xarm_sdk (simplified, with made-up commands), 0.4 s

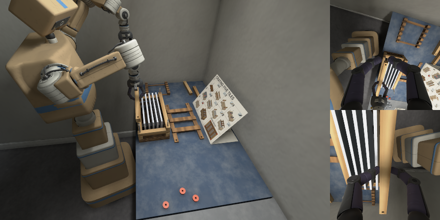R 349 -90 216, 0 0 -100, -97 23 0, 19, tips 0 -18 145, 0 18 145. L 385 207 392, 0 0 -100, 100 3 0, 14, tips 0 16 146, 0 -15 146. Base. Camera 199 -862 821, 30 67 -68, 92 -40 2
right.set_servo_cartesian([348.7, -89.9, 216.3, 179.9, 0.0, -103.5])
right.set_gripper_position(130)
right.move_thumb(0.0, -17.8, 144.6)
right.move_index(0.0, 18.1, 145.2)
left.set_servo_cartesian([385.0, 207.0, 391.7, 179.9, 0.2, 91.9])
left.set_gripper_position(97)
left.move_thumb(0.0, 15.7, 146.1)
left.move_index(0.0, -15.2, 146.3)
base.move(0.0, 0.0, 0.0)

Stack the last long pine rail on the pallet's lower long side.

right.set_servo_cartesian([347.9, -93.5, 204.4, 179.9, -0.1, -103.4])
right.set_gripper_position(30)
right.move_thumb(0.0, 6.9, 132.8)
right.move_index(0.0, -17.8, 126.0)
left.set_servo_cartesian([385.0, 206.9, 391.7, 179.9, 0.1, 91.9])
left.set_gripper_position(94)
left.move_thumb(0.0, 15.2, 145.4)
left.move_index(0.0, -14.7, 146.3)
base.move(-0.1, 0.2, 0.0)
